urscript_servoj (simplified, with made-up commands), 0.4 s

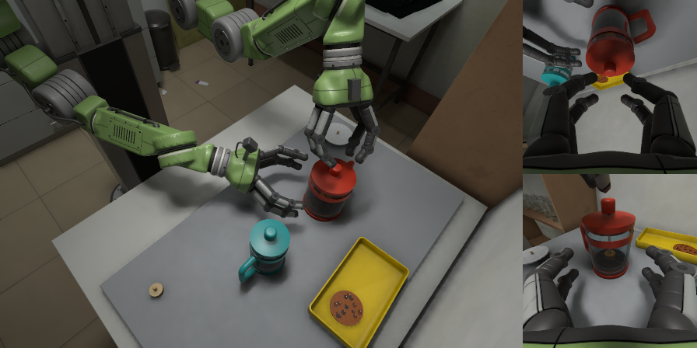R joints -16 -26 72 51 52 -35 54, 645 52 82, 78 58 -24, 60 -80 0, 104, tips 18 -60 147, 18 60 147, -18 60 147, -18 -60 147. L joints -4 28 48 56 61 -128 -65, 696 93 187, 45 -28 -85, 53 85 0, 36, tips 18 26 147, 18 -26 147, -18 -26 146, -18 26 147. Torso joints 694. Base. Camera 825 -265 600, -39 44 -81, 71 70 4
right: servoj([-0.2759, -0.4478, 1.2643, 0.8872, 0.9161, -0.6039, 0.9434])
right: rq_move(46)
right: set_thumb([0.018, -0.060, 0.147])
right: set_index([0.018, 0.060, 0.147])
right: set_middle([-0.018, 0.060, 0.147])
right: set_ring([-0.018, -0.060, 0.147])
left: servoj([-0.0677, 0.4869, 0.8345, 0.9792, 1.0634, -2.2406, -1.1397])
left: rq_move(183)
left: set_thumb([0.018, 0.026, 0.147])
left: set_index([0.018, -0.026, 0.147])
left: set_middle([-0.018, -0.026, 0.146])
left: set_ring([-0.018, 0.026, 0.147])
set_torso([0.694])
set_base([0.000, 0.000, 0.0000])

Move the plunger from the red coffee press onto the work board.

right: servoj([-0.2923, -0.3690, 1.2192, 0.8326, 0.9104, -0.5740, 0.9307])
right: rq_move(77)
right: set_thumb([0.018, -0.054, 0.147])
right: set_index([0.018, 0.054, 0.147])
right: set_middle([-0.018, 0.054, 0.147])
right: set_ring([-0.018, -0.054, 0.148])
left: servoj([-0.0744, 0.4988, 0.7982, 0.9775, 1.0320, -2.1979, -1.1680])
left: rq_move(211)
left: set_thumb([0.018, 0.022, 0.146])
left: set_index([0.018, -0.019, 0.145])
left: set_middle([-0.018, -0.020, 0.145])
left: set_ring([-0.018, 0.019, 0.145])
